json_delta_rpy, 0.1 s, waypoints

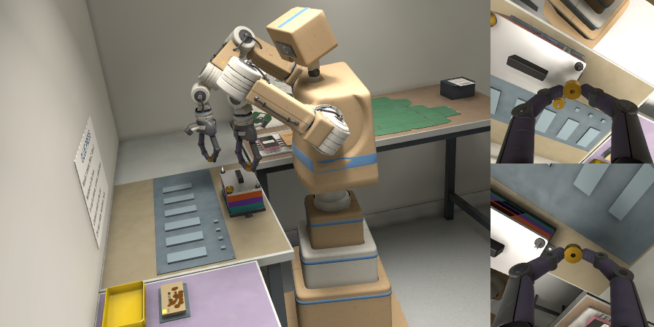R 410 -87 128, 1 -1 -100, 66 -75 1, 19, tips 0 -17 146, 0 19 146. L 270 101 157, 1 0 -100, -66 75 -1, 19, tips 0 18 145, 0 -18 146. Base. Camera 198 1623 810, 5 -92 -39, -99 0 -12

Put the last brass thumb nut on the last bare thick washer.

{"right": {"position": {"x": -33.0, "y": 36.2, "z": 24.6}, "rotation": {"roll": 0.2, "pitch": 0.3, "yaw": 31.4}, "grip": 0.04, "thumb": {"thumb_x": 0.0, "thumb_y": 12.7, "thumb_z": -5.0}, "index": {"index_x": 0.0, "index_y": -18.3, "index_z": -6.8}}, "left": {"position": {"x": -19.6, "y": 3.7, "z": 0.2}, "rotation": {"roll": 0.1, "pitch": 1.1, "yaw": 6.0}, "grip": 0.04, "thumb": {"thumb_x": 0.0, "thumb_y": -11.7, "thumb_z": -4.6}, "index": {"index_x": 0.0, "index_y": 17.6, "index_z": -7.2}}, "base": {"forward": 0.0, "left": 0.1, "turn_left": 0.0}}
